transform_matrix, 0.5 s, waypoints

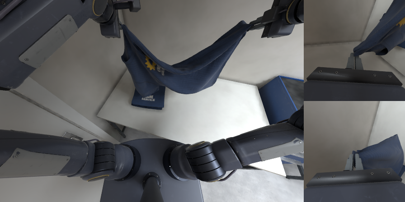R 504 -398 1415, 82 0 -58, -58 0 -82, 6. L 503 128 1415, 82 0 -57, -57 1 -82, 3. Base. Head 0 57. Camera 42 -1 1588, 54 0 -84, 0 -100 0
right matrix: 0.000 -0.579 0.815 0.504 -1.000 -0.001 -0.001 -0.398 0.001 -0.815 -0.579 1.415; gripper: 0.006
left matrix: -0.006 -0.572 0.820 0.503 -1.000 0.008 -0.002 0.128 -0.005 -0.820 -0.572 1.415; gripper: 0.003
base: 0.000 0.000 0.000
head: 0.000 0.999

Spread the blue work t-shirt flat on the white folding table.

right matrix: -0.003 -0.576 0.818 0.503 -1.000 0.005 0.000 -0.400 -0.004 -0.818 -0.576 1.417; gripper: 0.000
left matrix: 0.000 -0.571 0.821 0.503 -1.000 0.000 0.000 0.129 0.000 -0.821 -0.571 1.417; gripper: 0.005
